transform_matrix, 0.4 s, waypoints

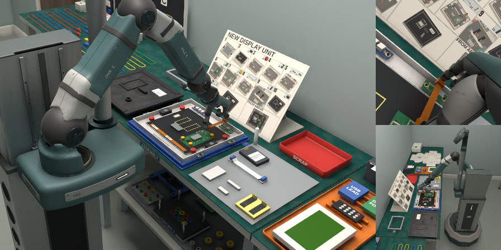R 7 586 58, -6 2 -100, 2 100 2, 58, tips 15 -1 125, 15 98 126, 7 44 63. Base. Camera 987 -381 900, -65 55 -53, 63 78 4
matrix: -0.998 0.016 -0.058 0.007 0.014 1.000 0.020 0.586 0.058 0.019 -0.998 0.058; gripper: 0.058; thumb: 0.015 -0.001 0.125; index: 0.015 0.098 0.126; middle: 0.007 0.044 0.063
base: 0.000 0.000 0.000

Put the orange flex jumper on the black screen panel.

matrix: -0.998 0.014 -0.060 0.007 0.013 1.000 0.020 0.585 0.060 0.020 -0.998 0.053; gripper: 0.042; thumb: 0.015 0.007 0.125; index: 0.015 0.090 0.127
